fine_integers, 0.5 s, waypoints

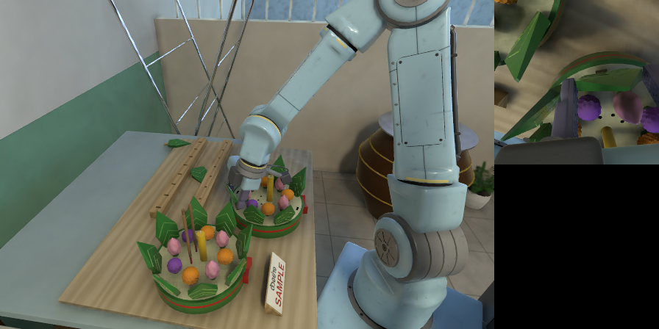R 420 40 93, 16 22 -96, 85 -53 1, 57. Base. Camera 121 448 547, 47 -68 -56, -82 -57 1
41951,3995,9334,-26188,-14574,-3754,5714,0,0,0

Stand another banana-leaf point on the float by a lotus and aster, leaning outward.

41747,3533,13122,-26611,-14817,-2641,5714,3,-6,-4
